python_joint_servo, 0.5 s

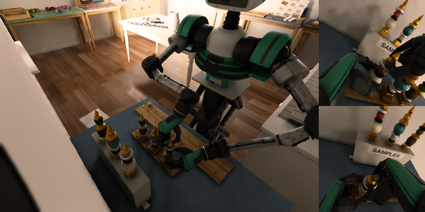R joints 67 9 -80 94 23 -90 105, 495 109 132, 12 25 -96, 94 -35 3, 10, tips 17 29 107, 18 63 108, 7 44 65, -9 40 57, -21 40 52. L joints 61 62 -102 106 114 28 33, 496 116 74, 31 -89 -33, -94 -33 1, 39, tips 16 -16 125, 24 -70 126, 7 -70 125, -10 -43 56, -22 -42 51. Torso joints 294. Base. Camera 797 381 702, -50 -56 -66, -75 66 1
right.servo_j([1.178, 0.153, -1.401, 1.645, 0.402, -1.574, 1.828])
right.gripper.move(0.010)
right.move_thumb(0.017, 0.029, 0.107)
right.move_index(0.018, 0.063, 0.108)
right.move_middle(0.007, 0.044, 0.065)
right.move_ring(-0.009, 0.040, 0.057)
right.move_little(-0.021, 0.040, 0.052)
left.servo_j([1.063, 1.075, -1.786, 1.849, 1.993, 0.487, 0.577])
left.gripper.move(0.039)
left.move_thumb(0.016, -0.016, 0.125)
left.move_index(0.024, -0.070, 0.126)
left.move_middle(0.007, -0.070, 0.125)
left.move_ring(-0.010, -0.043, 0.056)
left.move_little(-0.022, -0.042, 0.051)
torso.move(0.294)
base.move(0.000, 0.000, 0.000)

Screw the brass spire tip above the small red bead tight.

right.servo_j([1.191, 0.178, -1.402, 1.663, 0.431, -1.533, 1.759])
right.gripper.move(0.020)
right.move_thumb(0.016, 0.020, 0.108)
right.move_index(0.017, 0.072, 0.107)
right.move_middle(0.007, 0.044, 0.068)
right.move_ring(-0.009, 0.040, 0.060)
right.move_little(-0.022, 0.040, 0.055)
left.servo_j([1.066, 1.078, -1.786, 1.854, 1.999, 0.486, 0.570])
left.gripper.move(0.024)
left.move_thumb(0.018, -0.049, 0.116)
left.move_index(0.022, -0.055, 0.122)
left.move_middle(0.006, -0.054, 0.119)
left.move_little(-0.021, -0.042, 0.051)
torso.move(0.293)
